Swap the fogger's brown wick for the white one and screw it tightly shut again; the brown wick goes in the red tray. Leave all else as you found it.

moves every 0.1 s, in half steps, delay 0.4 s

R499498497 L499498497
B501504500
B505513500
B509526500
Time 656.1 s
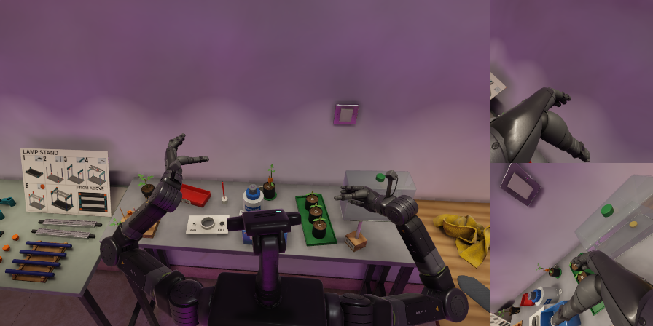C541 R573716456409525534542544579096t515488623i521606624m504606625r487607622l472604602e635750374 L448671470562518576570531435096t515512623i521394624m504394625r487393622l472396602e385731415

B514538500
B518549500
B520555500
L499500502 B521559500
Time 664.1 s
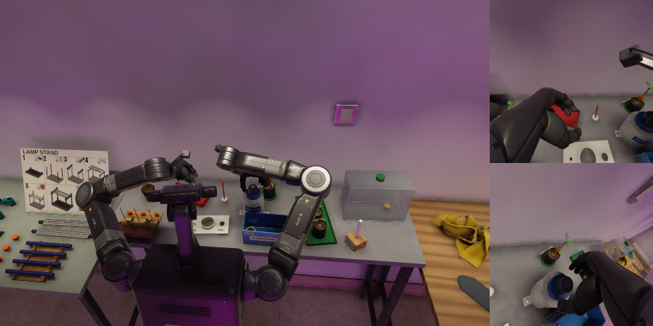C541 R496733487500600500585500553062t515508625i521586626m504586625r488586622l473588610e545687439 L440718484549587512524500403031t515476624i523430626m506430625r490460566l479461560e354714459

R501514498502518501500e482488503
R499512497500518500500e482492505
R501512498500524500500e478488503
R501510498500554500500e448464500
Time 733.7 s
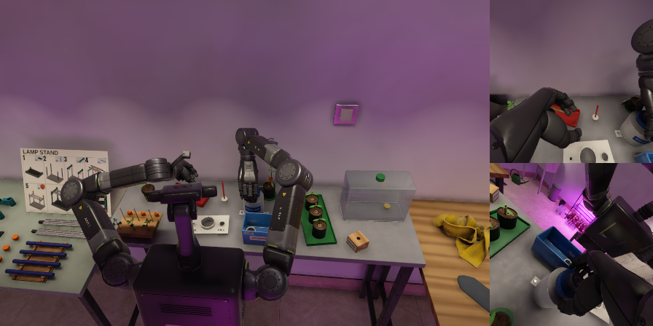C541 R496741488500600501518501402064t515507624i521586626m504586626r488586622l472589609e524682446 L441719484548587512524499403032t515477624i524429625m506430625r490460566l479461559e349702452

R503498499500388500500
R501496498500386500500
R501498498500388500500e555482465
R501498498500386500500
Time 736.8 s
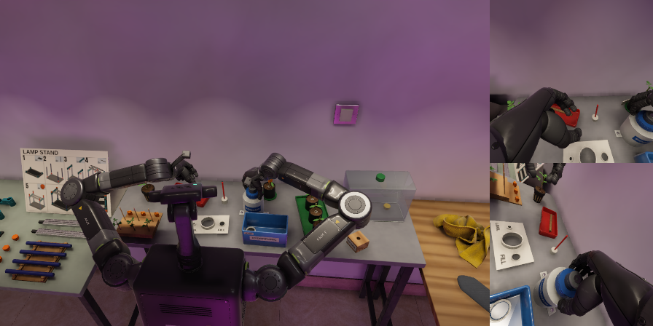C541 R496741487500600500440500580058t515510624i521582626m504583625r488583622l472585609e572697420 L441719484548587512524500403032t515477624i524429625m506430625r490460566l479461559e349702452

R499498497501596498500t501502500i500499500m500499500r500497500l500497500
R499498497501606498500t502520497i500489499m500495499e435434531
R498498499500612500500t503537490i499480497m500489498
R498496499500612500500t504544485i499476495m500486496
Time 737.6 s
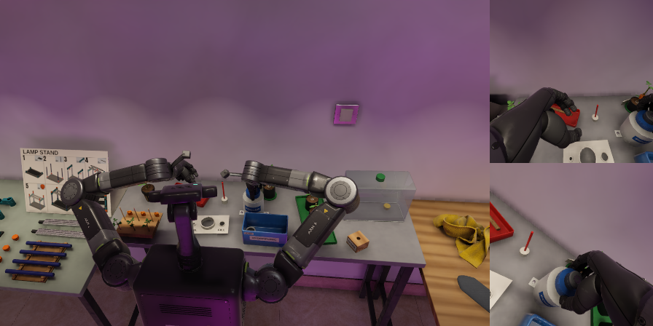C541 R496741487500600500529500596049t514516624i521581626m504579625r488576622l472578609e556681427 L441719483548587512524500403032t515477624i524429625m506430625r490460566l479461559e349702452

R502498501500612500500t503516497i499490499m500493499e417494536
R503498499500612500500t503512498i499493499m500494499e421496531
R503496499500612500500t503509499i500495499m501496499
R503498499500612500500t502509499m501495499
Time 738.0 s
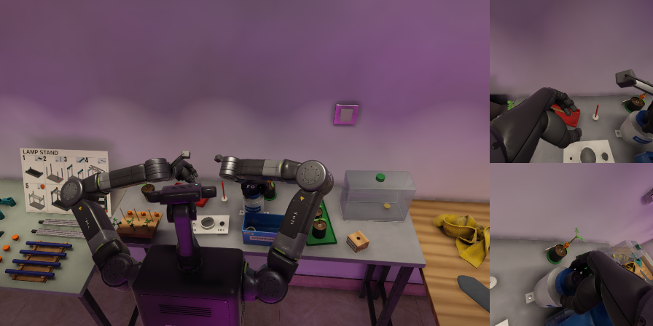C541 R495741487500600500592500539049t514516624i521580626m504579625r488573622l472575609e537676436 L440719484548587512524500403032t515477624i524429625m506430625r490460566l479461559e349702452

R503498499500612500500t502513499i500494500e466526527
R501498498499612502500t502520497i500491499m500493498
R503498499499612502500t503526495i500488499m500492498e486520517
R503498499499612502500
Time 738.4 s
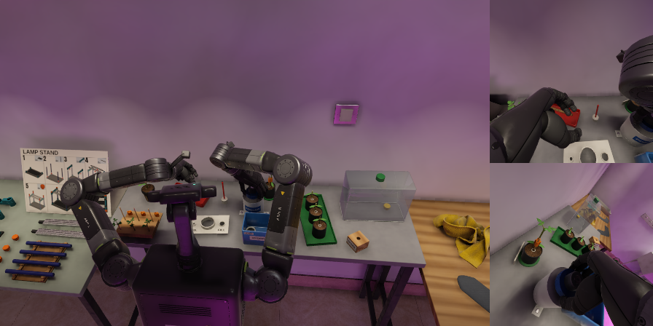C541 R496741487501600500596500473051t514514624i521580625m504579625r488573622l472575609e524677442 L440719484548587512524500403032t515477624i524429625m506430625r490460566l479461559e349702452

R503498499501612503500t504524496e532528511
R503498497501614503500t504522496e555530505
R503498497501610503500t503520497i499489499
R503498497499612502500t503519497i499490499m500493499e572510479
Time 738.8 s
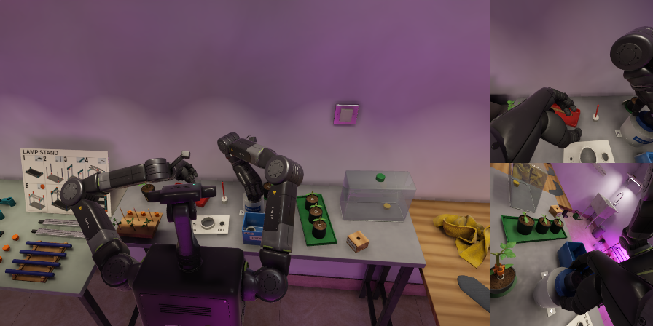C541 R495741488501600500542500409049t514515624i521580625m504579625r488573622l472575609e521681446 L440719484548587512524500403032t515477624i524429625m506430625r490460566l479461559e349702452

R503498497501612503500t503518497i499491499e590514470
R503498497501614503500e602516459
R503498497501612503500e600510446
R501498496501612503500e594506436
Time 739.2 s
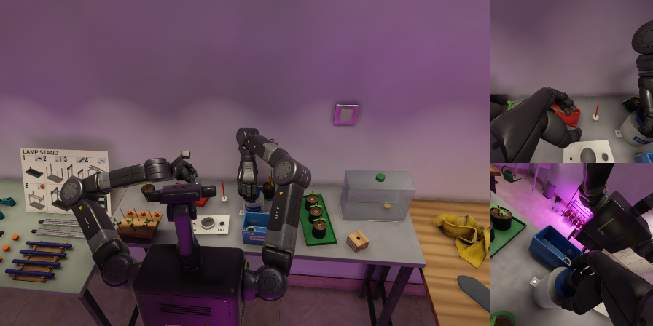C541 R495742488502600500467501406050t514515624i521580626m504579625r488573622l472575609e533684445 L440719484548587512524499403032t515477624i524429625m506430625r490460566l479461559e349702452

R501498496501582504500
R501496496501540504500e535508476
hold
hold
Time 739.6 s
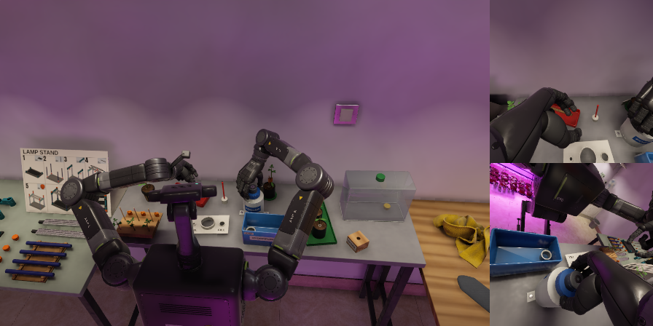C541 R496742488502600500415501448050t514515624i520580625m503579625r488573622l472575609e552686435 L441719484548587512524500403032t515477624i524429625m506430625r490460566l479461559e348702452

hold
R499496496502504501500t503512499i500494500m501495499
R499498497502506501500t501503500i500499500m500499500
R499498497502508501500t500499500i500501500m500501500r500501500l500501500
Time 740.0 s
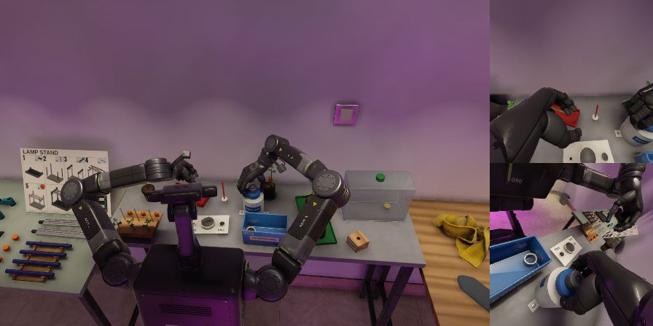C541 R496742488501600499404500473050t514515624i520580625m503579626r488573622l472575609e556687432 L441719484548587512524500403032t515477624i524429625m506430625r490460566l479461559e349702452

R501498498500498500500t500499500i500502500m500502500r500502500l500502500
R501498498500460500500t500499500i500502500m500502500r500503500l500503500
R501498498500416500500t500498500i500502500m500502500r500503500l500503500
R498498499499392502500t501494500i500505500m500506500r500509500l501506500
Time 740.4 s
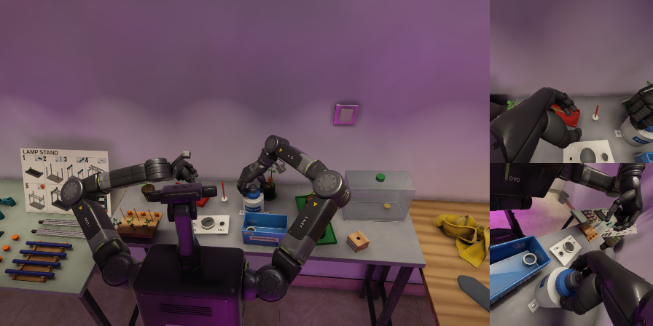C541 R496742487501600500403501476051t513514624i520581626m503579626r488573622l472575609e557687431 L441719484548587512524500403032t515477624i524429625m506430625r490460566l479461559e349702452

R498498499500388500500t501495500i500504500r500511500l500510500
R499498497500386500500i500501500m501503500e414512558
R499498497500386500500t501499500r500504500
R497496497498390499500e408466518
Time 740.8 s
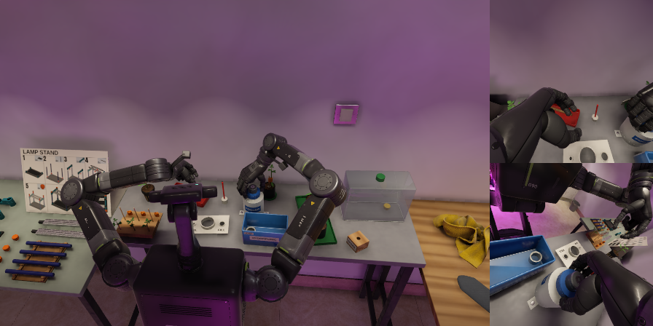C541 R496742487501600500418501443056t513512624i520583626m503582626r488576622l472579609e549691440 L441719484548587512524500403032t515477624i524429625m506430625r490460566l479461559e349702452

R499498497498392499500e399436499
R501494498501392498500i501500500e412432486
R501498496501390498500
R503498499500388500500e478470484
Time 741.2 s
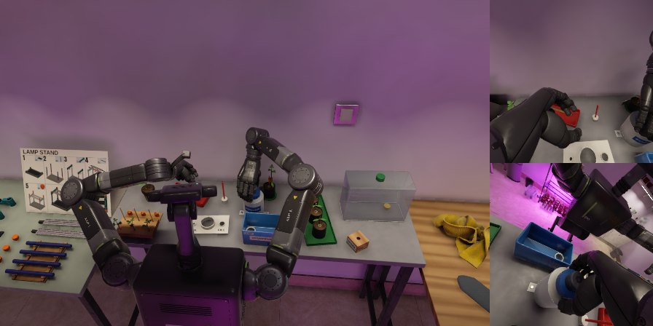C541 R496742487500600500482500402064t514507624i520586626m504586626r488586622l472588609e533690448 L441719484548587512524500403032t515477624i524429625m506430625r490460566l479461559e349702452

R503498499500388500500
R501498498500388500500
R501498498500386500500
R501496498500388500500e540474467
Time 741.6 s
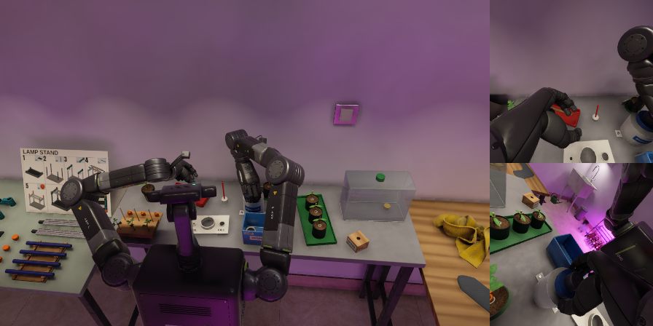C541 R495742487501600500555500417064t515507624i521586626m504586626r488586622l472588609e521680445 L440719484548587512524500403032t515477624i524429625m506430625r490460566l479461559e349702452

R501498496500388500500
R501498496500388500500
R503498499500388500500
R503498499500388500500e588508457
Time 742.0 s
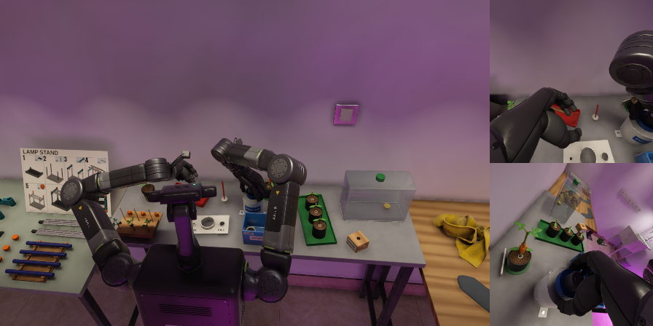C541 R496742488500600500598500481064t515507624i521586626m504586626r488586622l472588609e527675440 L440719484548587512524500403032t515477624i524429625m506430625r490460566l479461559e349702452

R501498498500386500500
R501496496500388500500
R501498496500388500500e599552454
R503498499500388500500
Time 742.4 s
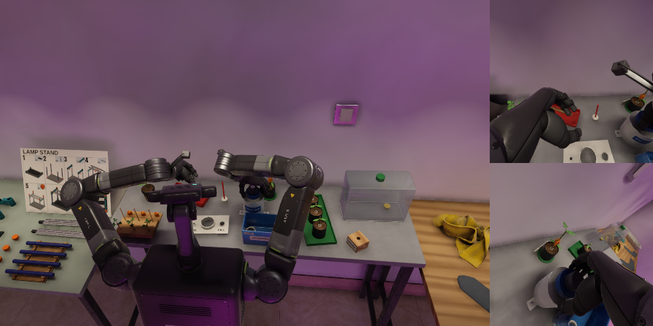C541 R496742488500600500577500564064t515507624i521586626m504586626r488586622l472588609e542674432 L440719484549587512524500403032t515477624i524429625m506430625r490460566l479461559e349702452

R503500499500392500500
R503498499499398502500e561564474
R501498498497402501500
R500498500499418502500
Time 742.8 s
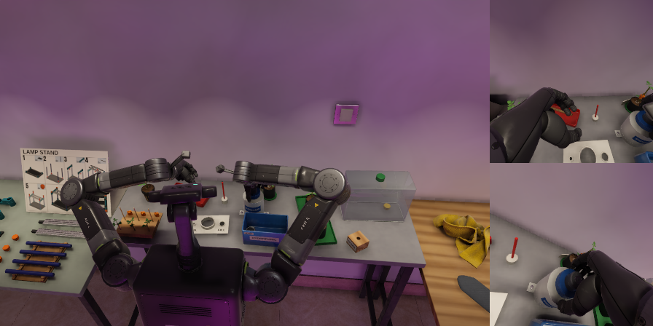C541 R495742487501600500518500598064t515507624i521586626m504586626r488586622l472588609e562683423 L441719484548587512524499403032t515477624i524429625m506430625r490460566l479461559e349703452

R500500500502454501500
R500498500502484501500
hold
hold
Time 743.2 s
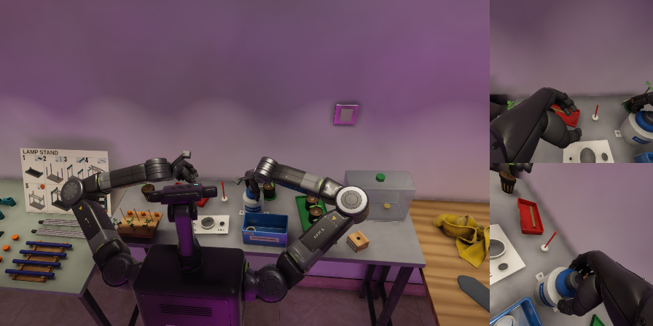C541 R496741487501600500449501586064t515507624i521586626m504586626r488586622l472588609e572695419 L441719484548587512524500403032t515477624i524429625m506430625r490460566l479461559e349702452

R501500498498504499500t500502500i500499500m500498500r500498500l500499500
R503500499498506499500t500505500i500496500m500495500r500495500l500496500
R501498498498510499500m500495500l500496500
R499498497500516500500t500505500i500496500m500495500r500495500l500496500
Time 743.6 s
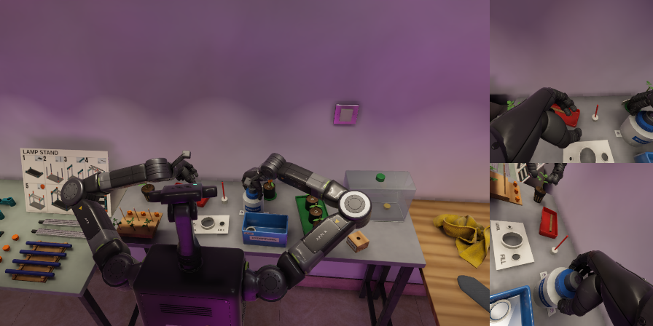C541 R496741487500600501439499579064t515507624i521586626m504586626r488586622l472588609e572696419 L441719484548587512524500403032t515477624i524429625m506430625r490460566l479461559e349702452

R499498497500544500500t500504500i500495500m500495500r500495500l500496500
R499498497500574500500t500504500l500496500
R499498497500598500500t501511499i499494499m500497499r500496500l500495500
R499498497501606498500t503528494i499486498m500492498
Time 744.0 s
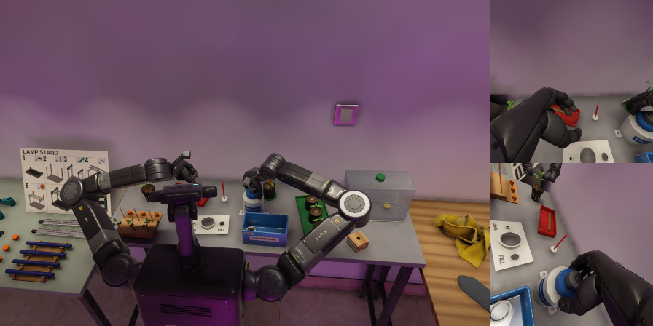C541 R496742487500600500444501583055t515512624i521582626m504581626r488581622l472583609e572695419 L441719484548587512524500403032t515477624i524429625m506430625r490460566l479461559e349702452

R499498497501610498500t505544486i499477495m500488496e419436541
R498498499501610498500m500487497
R499496502501612498500t504540487i499476495m500486497r500497500l500498500e399448547
R499496502501612498500t503535490i499479496m500487497
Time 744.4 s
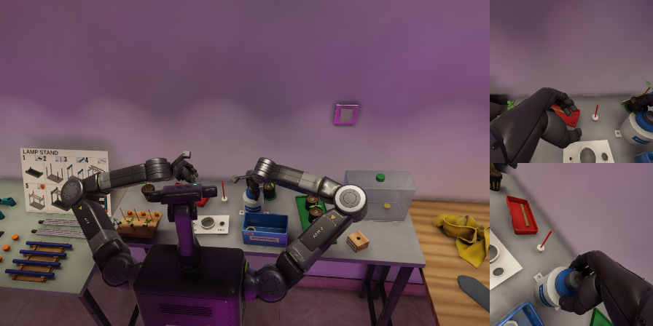C541 R496742487500600499501501600051t515514624i521580625m504580625r488576622l472578609e564686422 L441719484548587512524500403032t515477624i524429625m506430625r490460566l479461559e349702452

R499496502501612498500t503527494i499483498m501490498l500498500
R502498501500612500500t503520497i499488499m501493499e411488542
R503498499500612500500t503514498i499491499m501494499
R503498499500612500500t503511499i500493499m500495499
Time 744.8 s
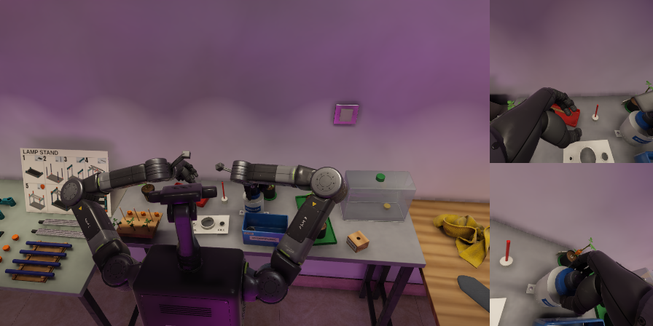C541 R496742487500600499563501578049t514516624i521580625m503579625r488575622l472576609e545676431 L441719484548587512524500403032t515477624i524429625m506430625r490460566l479461559e349703452

R503498499500614500500t502509499i500495499m500496499
R503498499500614500500t502509499e452522533
R501498498498612499500t503514498i499493499m501495499
R501498498500612500500t504522497i499490499m501494499e473524525
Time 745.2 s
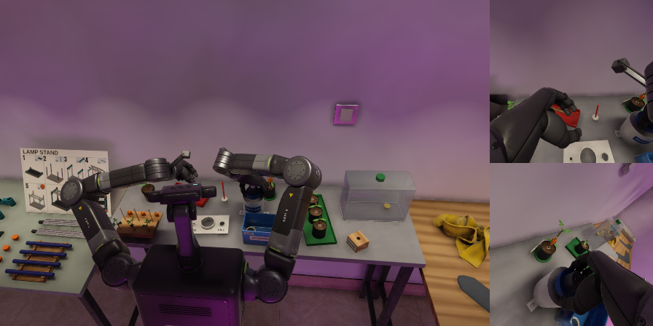C541 R496742487500600500599500512050t514514624i521580626m504579626r488573622l472575610e530675439 L440719484548587512524500403032t515477624i524429625m506430625r490460566l479461559e349702452

R503498499500612500500t504528494i499486498m501492498e486520517
R503498499500610500500t503527495
R503498499499612502500t503525495e534534513
R505498497499612502500t503523495i500487498e561540507
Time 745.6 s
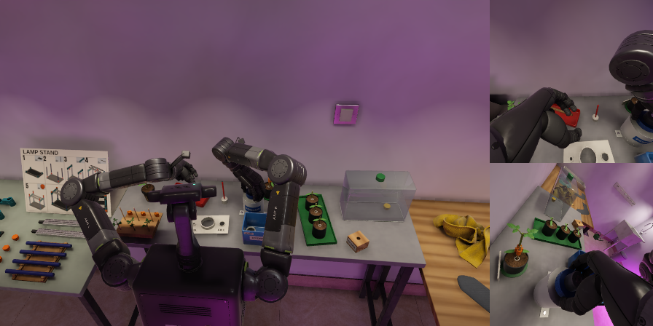C541 R495742487501600500572500431050t514514624i521580625m504579626r488573622l472575610e522680445 L440719484548587512524500403032t515477624i524429625m506430625r490460566l479461559e349702452

R505498497499612502500t503521496
R503498497501614503500t503520497i500488499m500493499
R503498497501612503500i499489499e583502466
R503498497501612503500t504519497e596510458
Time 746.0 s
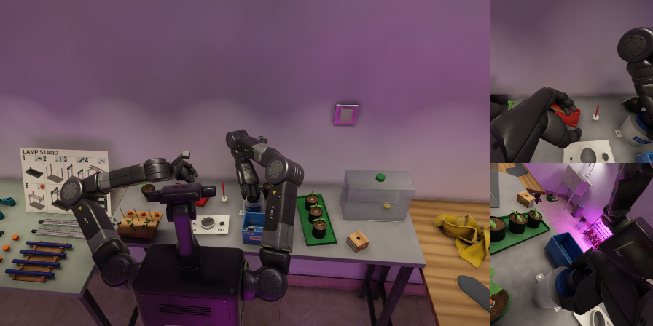C541 R495742488501600500504500400050t514515624i521580625m504579626r488573622l472575610e527685447 L440719484548587512524500403032t515477624i524429625m506430625r490460566l479461559e349702452

R503498497501612503500i499490499e596510449
R503498497501612503500t504518498e594506436
R501498496501582503500i500490499
R501498496501540504500
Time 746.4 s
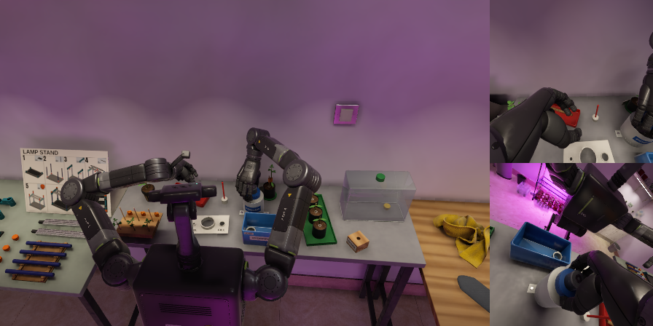C541 R496742488502600500441501419050t514514624i521580625m504579626r488573622l472575610e543686441 L440719484549587512524500403032t515477624i524429625m506430625r490460566l479461559e348702452

hold
hold
hold
R501498496500504500500t502512499i500493500m501496499
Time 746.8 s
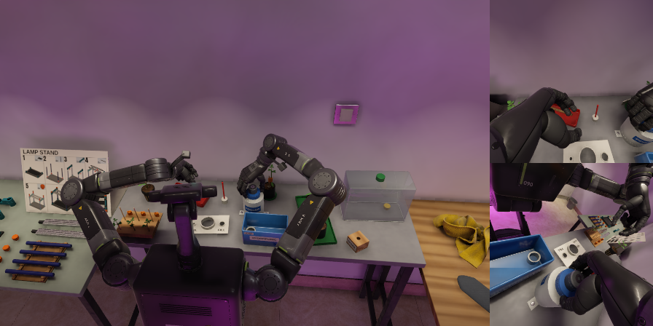C541 R496742488501600500404501471050t514514624i520580625m503579626r488573622l472575610e556686432 L441719484548587512524500403032t515477624i524429625m506430625r490460566l479461559e349702452

R501498496500506500500t500503500i500498500m500499500
R501498496500506500500t500499500i500501500m500501500r500501500l500501500
R501498496502498501500t501499500i500501500m500501500r500502500l500502500
R501498498502460501500t501498500i500502500m500502500r500503500l500503500
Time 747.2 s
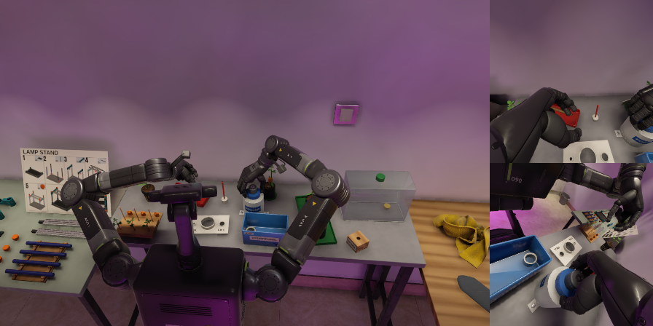C541 R496742488500600499403500474050t514514625i521580626m503579626r488573622l472575610e556686431 L441719484548587512524499403032t515477624i524429625m506430625r490460566l479461559e349702452

R501498498499418502500t501498500i500502500m500502500r500503500l500503500
R498500499499392502500t501494500i500506500m500506500r500509500l501506500
R497500501499386502500t501495500i500504500m500504500r500511500l500510500
R498496499500384500500t501497500i500501500e414514556
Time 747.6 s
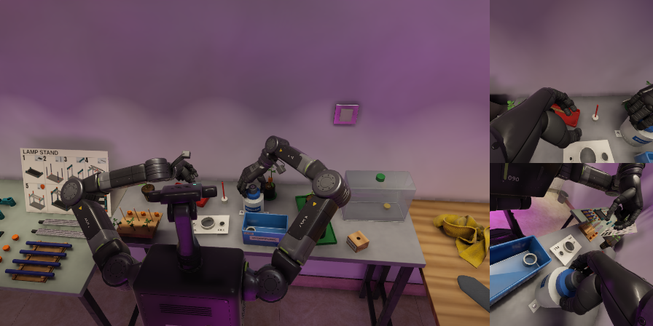C541 R496742487501600500405501467055t514512625i521582626m503582626r488575622l472577610e555687432 L441719483548587512524500403032t515477624i524429625m506430625r490460566l479461559e349702452

R499496497500386500500r500504500
R497496495500390500500e411470522
R499500497500394500500l501501500e405442501
R501496498501392498500e413436491
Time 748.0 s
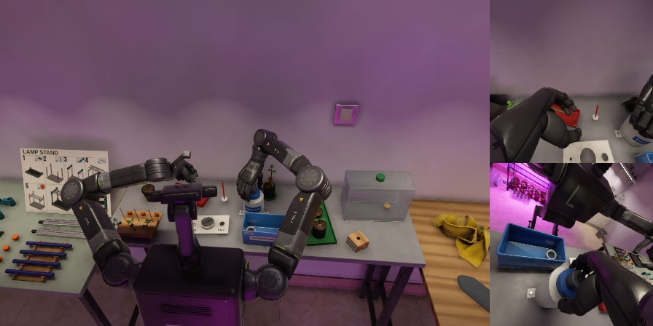C541 R496742488500600500455500411064t515507625i521587626m503586626r488586622l472587610e541692445 L441719484548587512524499403032t515477624i524429625m506430625r490460566l479461559e349702452

R501496498500390500500
R501496496500388500500e477470486
R501498496500388500500
R501498498500388500500
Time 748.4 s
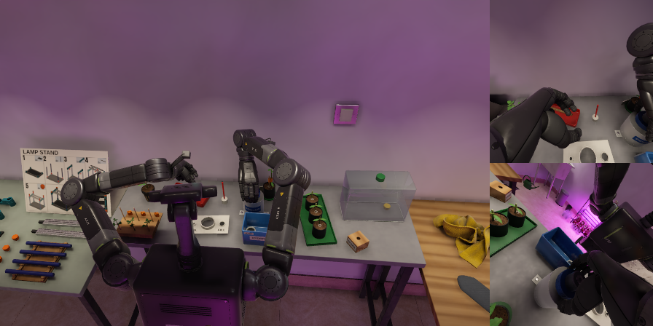C541 R496742488500600500528500404064t515507625i521586626m503586626r488587622l472589609e524683447 L440719484548587512524500403032t515477624i524429625m506430625r490460566l479461559e349702452

R501498498500388500500e528474473
R501498498500388500500
R503496499500388500500
R503498499499388502500e567488463
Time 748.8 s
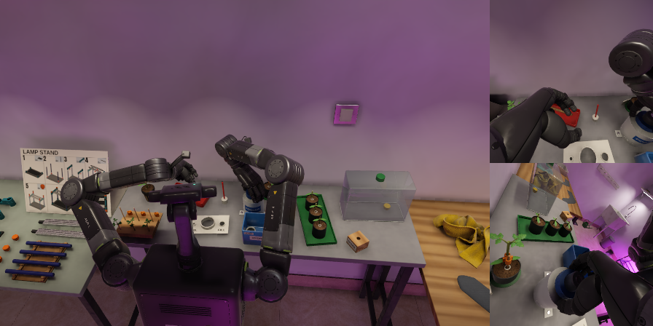C541 R496742487500600500588500453064t515507625i521586626m503586626r488587622l473589609e523678443 L440719484548587512524499403032t515477624i524429625m506430625r490460566l479461559e349702452

R503498499499388502500
R501498496500386500500
R501498496500386500500
R501498496500388500500e600536452
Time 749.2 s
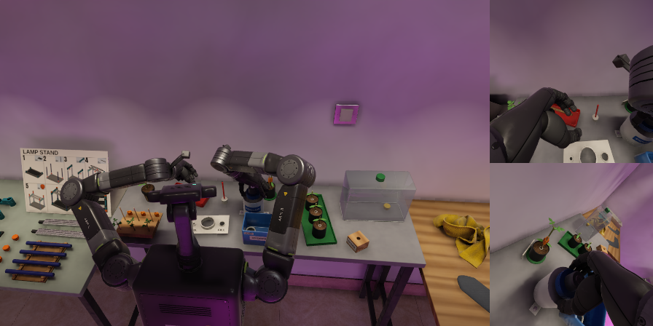C541 R496742488500600500596500529064t515507625i521586626m503586626r488587622l473589609e534674436 L440719484549587512524500403032t515477624i524429625m506430625r490460566l479461559e349702452

R503498499500388500500
R503498499500388500500
R503498499499392502500e578560460
R501498498499398502500
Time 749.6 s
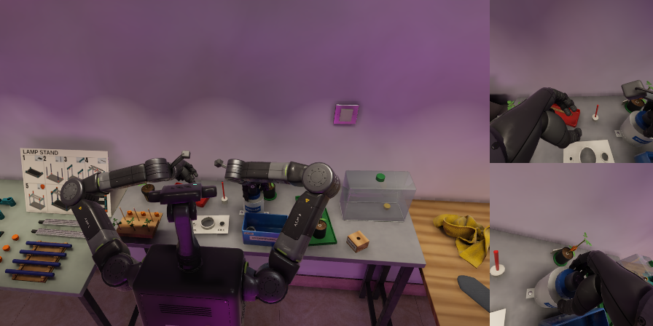C541 R496742487500600499537501593064t515507625i521586626m503586626r488587622l473589609e552678428 L441719484548587512524499403032t515477624i524429625m506430625r490460566l479461559e349702452

R501498498499402502500
R500500500499418502500
R502498501501454503500
R500498500
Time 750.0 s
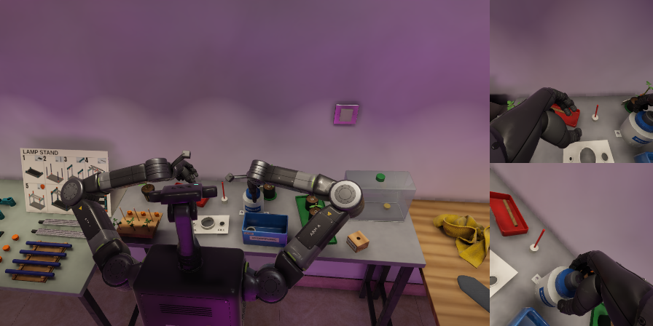C541 R496742487501600500464501593064t515507625i521586626m503586626r488587622l473589609e568689420 L441719484548587512524500403032t515477624i524429625m506430625r490460566l479461559e349702452

R499498497500498500500
hold
hold
R501498498500502500500t500501500m501498500r500499500
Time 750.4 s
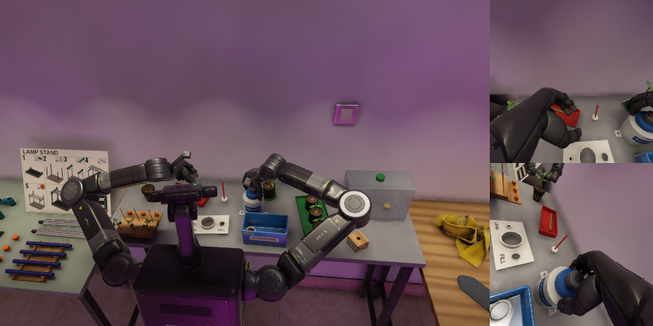C541 R496742488500600500439500579064t515507625i521586626m503586626r488587622l473589609e572697419 L441719484548587512524499403032t515477624i524429625m506430625r490460566l479461559e349702452

R501498498500506500500t500507500i500494500m501492500r500493500l500495500
R499496497500510500500t500511500i500489500m501488500r500488500l500490500
R499496497500518500500t500511500i500489500m500488500r500488500l500490499
R499498497501544498500t500499500i500500499m500499499r500495500
R499498496499576497500t502517498i500492499m500496498
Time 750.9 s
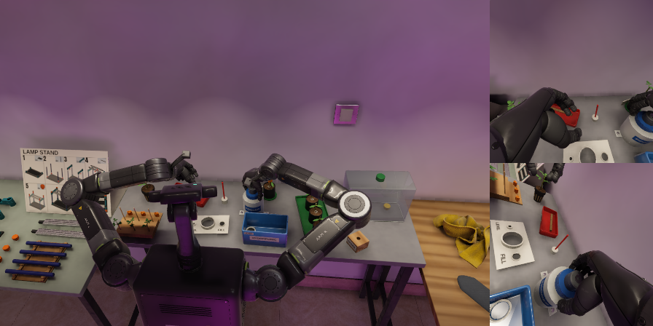C541 R496742487500600500439500579063t515508625i521585626m504585626r488586622l473589609e572696419 L441719484548587512524500403032t515477624i524429625m506430625r490460566l479461559e349702452

R499498496500598500500t503534492i499483497m500491497
R499498497500606500500t505546484i499475495m500486496
R498498499503610499500t504543485m501485496
R499498502501612498500t505545483i499471493m501482495r500496500l500496500e405440547
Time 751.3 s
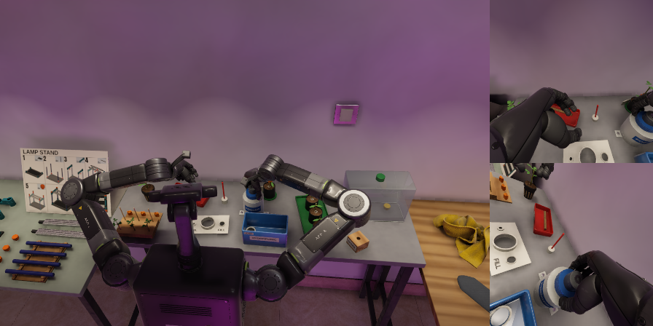C541 R496742488500600500458500591053t515512625i521581626m504579626r488574622l473577609e570692420 L441719484548587512524500403032t515477624i524429625m506430625r490460566l479461559e349702452

R499498502501612498500
R501498503501612498500
R502498501501614498500e403476546
R502498501500614500500
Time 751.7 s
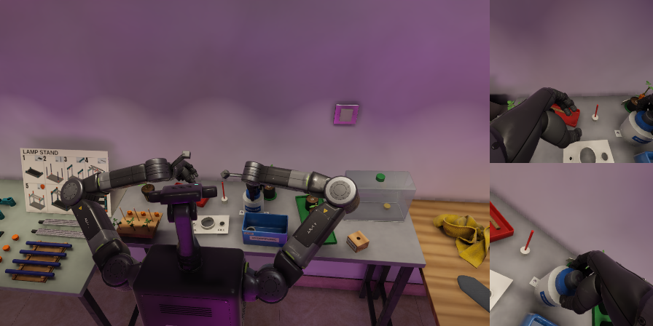C541 R496742487500600500530500595049t515516624i521581625m504579626r488575622l473577609e555680427 L441719483548587512524500403032t515477624i524429625m506430625r490460566l479461559e349702452

R502498501500612500500
R503498499500612500500e431510537
R503498499500612500500
R503498499500614500500
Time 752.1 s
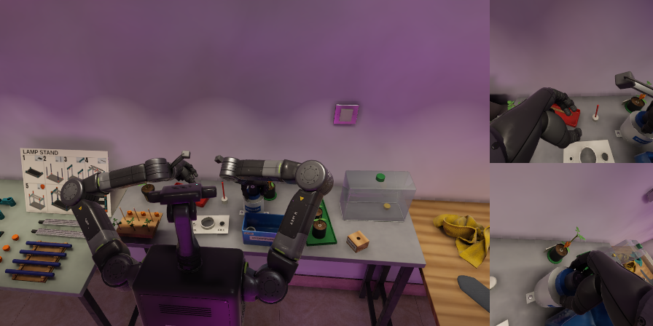C541 R495742487500600500588500547048t514516624i522580625m504579626r488571622l473573609e536675436 L440719484548587512524500403032t515477624i524429625m506430625r490460566l479461559e349702452

R505498497500612500500t506544484i498473494
R505498497498612499500e476524522
R503498497498612499500
R503498497500612500500
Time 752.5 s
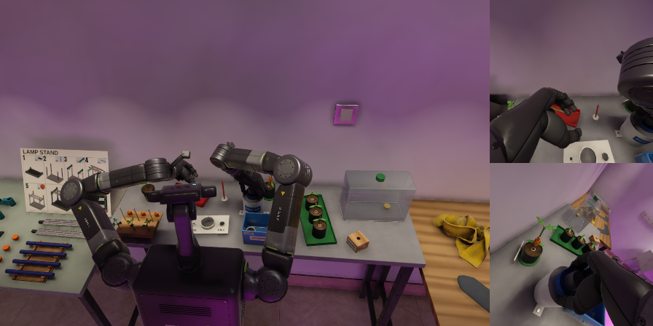C541 R495743487500600500596500471048t514516624i522580625m504579626r488571622l473573609e525678443 L440719484548587512524499403032t515477624i524429625m506430625r490460566l479461559e349702452

R503498497499592502500
R503498497499568502500
R503498497499552502500
R503498497499548502500
